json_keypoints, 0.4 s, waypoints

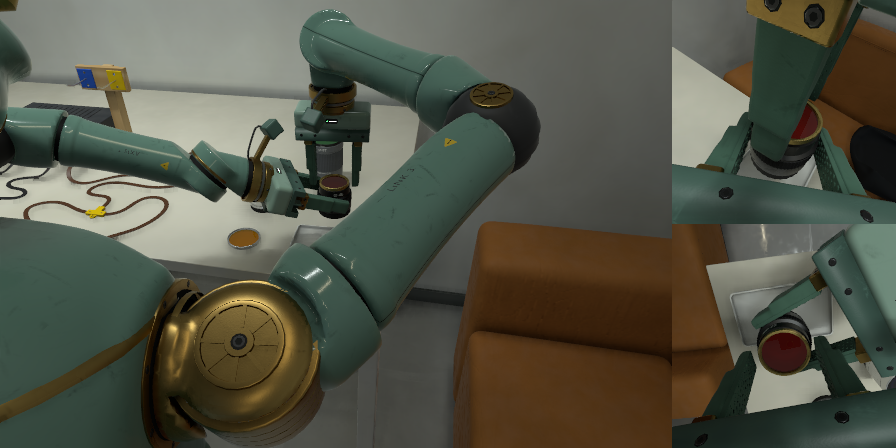R 591 -271 927, 0 0 -100, 4 100 0, 57. L 590 -270 890, 32 -87 -38, -94 -35 1, 56. Camera -94 -321 1319, 81 6 -58, 6 -100 -1
{"right": {"points": [590.1, -270.5, 1046.9, 589.1, -309.4, 927.0, 591.9, -232.2, 926.8]}, "left": {"points": [551.7, -166.4, 936.0, 554.5, -283.7, 890.5, 625.8, -257.1, 890.1]}}

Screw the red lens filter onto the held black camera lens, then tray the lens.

{"right": {"points": [590.0, -270.5, 1046.5, 618.8, -296.6, 926.6, 562.0, -244.2, 926.4]}, "left": {"points": [551.3, -166.3, 936.2, 557.8, -282.5, 891.0, 622.4, -258.3, 890.6]}}
